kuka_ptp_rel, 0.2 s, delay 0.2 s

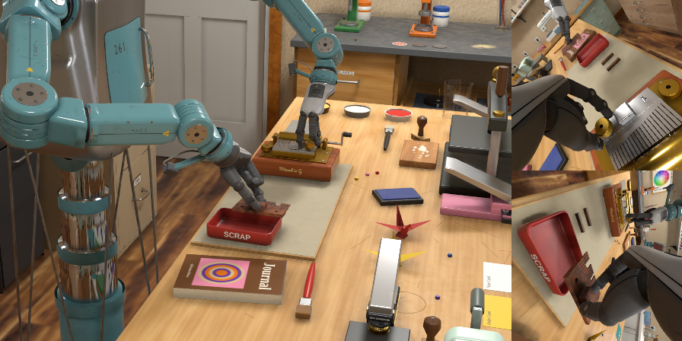R joints 37 61 -50 104 80 -40 -74, 490 -262 106, 57 -6 -82, 2 100 -6, 8, tips 16 30 124, 15 61 125, 7 45 63. L joints 94 27 -128 68 -26 43 94, 513 138 93, 0 -1 -100, 0 100 -1, 5, tips -1 -32 124, 31 -59 125, 7 -44 70. Torso joints 424. Base. Camera 843 -1717 755, -22 90 -36, 97 25 2

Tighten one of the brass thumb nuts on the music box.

R: GRIP(0.0)
L: GRIP(16.6)
L: SET_thumb({thumb_x 6.5, thumb_y -1.2, thumb_z -0.3})
L: SET_index({index_x -5.2, index_y 0.9, index_z -0.3})
